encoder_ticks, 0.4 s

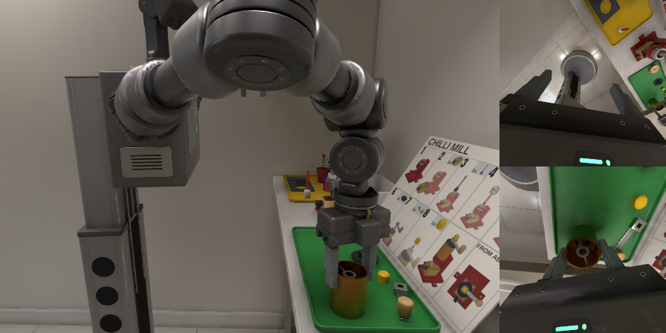R joints 119 58 -131 116 -69 6 -140, 439 -423 68, 0 0 -100, 97 23 0, 59. L joints 163 36 -114 128 -71 58 -148, 325 239 386, 0 0 -100, 52 -85 0, 110. Torso joints 739. Camera 240 -866 364, 6 97 -22, 100 -7 -1
3400,2711,554,3371,1261,2118,461,59,3898,2456,752,3509,1244,2708,359,110,739

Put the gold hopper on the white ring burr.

3416,2710,561,3379,1248,2130,469,46,3899,2457,752,3510,1244,2708,359,110,739
